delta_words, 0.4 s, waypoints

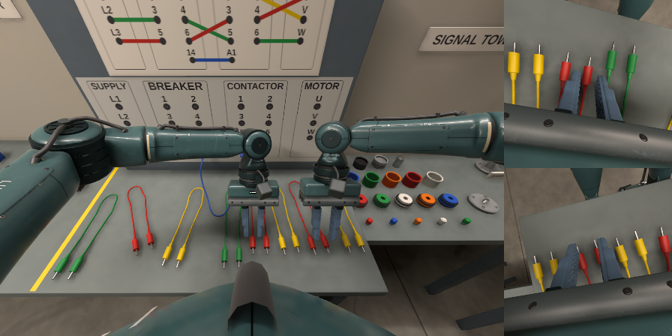R 158 412 222, 0 87 -50, -100 0 0, 26. L 3 445 246, -1 87 -49, -100 0 1, 20. Base. Head 0 44. Camera 490, 0 69 72, 100 0 0

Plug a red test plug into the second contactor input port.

R right 0 tipaway 0 L down 3 tipaway 0 B500500500
